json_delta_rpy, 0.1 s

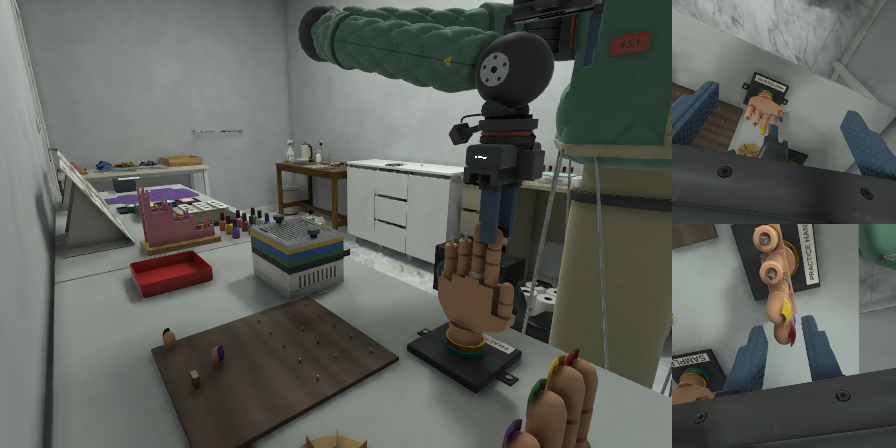R 655 -119 1020, 0 0 -100, -98 18 0, 32. L 441 -134 1262, 0 0 -100, 0 100 0, 110. Base. Camera 1161 32 1167, -72 -64 -27, -66 75 -2

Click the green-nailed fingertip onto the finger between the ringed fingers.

{"right": {"position": {"x": 1.6, "y": -2.5, "z": 15.2}, "rotation": {"roll": 0.0, "pitch": 0.0, "yaw": 0.2}}}
